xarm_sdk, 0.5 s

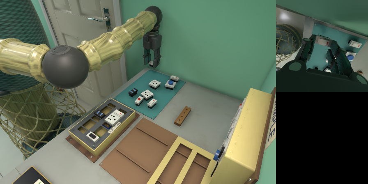R 680 273 870, 0 0 -100, 97 -26 0, 43. Camera 924 -485 1321, -31 70 -64, 93 37 -4
arm.set_servo_cartesian([680.2, 273.0, 869.6, 179.9, 0.1, 75.1])
arm.set_gripper_position(323)

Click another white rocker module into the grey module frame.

arm.set_servo_cartesian([656.2, 172.1, 890.2, 180.0, 0.3, 75.1])
arm.set_gripper_position(252)
